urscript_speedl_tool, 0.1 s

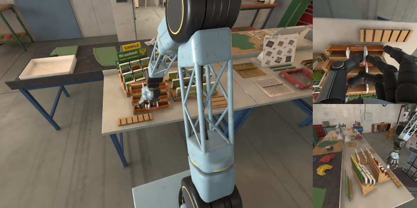R -50 705 674, -14 97 22, -97 -9 -22, 2, tips 0 -14 176, 30 60 178, 0 11 174, -30 -25 119. Base. Camera 859, 0 73 68, 100 0 0

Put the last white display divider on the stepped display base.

speedl(in_tool([-0.215, -0.042, -0.099, 0.06, -0.08, 0.01]), a=5)
rq_move(255)
set_thumb([0.000, 0.000, 0.000])
set_index([0.000, 0.000, 0.000])
set_middle([0.000, 0.000, 0.000])
set_ring([0.000, 0.000, 0.000])
set_base([0.000, 0.000, 0.00])
